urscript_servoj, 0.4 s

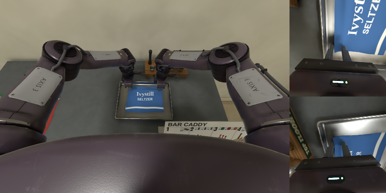R joints 80 7 -125 54 -54 12 55, 562 -102 30, 0 0 -100, -100 2 0, 26. L joints 81 6 -127 53 -53 14 54, 565 101 31, 0 0 -100, -100 2 0, 26. Torso joints 838. Base. Head 0 62. Camera 123 0 729, 46 0 -89, 0 -100 0
servoj([1.3946, 0.1265, -2.1813, 0.9369, -0.9449, 0.2019, 0.9512]) # right
rq_move(195) # right
servoj([1.4087, 0.1071, -2.2211, 0.9257, -0.9232, 0.2390, 0.9357]) # left
rq_move(194) # left
set_torso([0.838])
set_base([0.000, 0.000, 0.0000])
set_head([0.0015, 1.0819])

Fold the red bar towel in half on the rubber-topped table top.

servoj([1.4546, 0.1726, -2.1495, 1.0331, -0.9878, 0.1857, 0.9704]) # right
rq_move(188) # right
servoj([1.4736, 0.1534, -2.1867, 1.0285, -0.9679, 0.2204, 0.9559]) # left
rq_move(187) # left
set_base([0.000, 0.000, 0.0001])
set_head([0.0044, 1.0813])
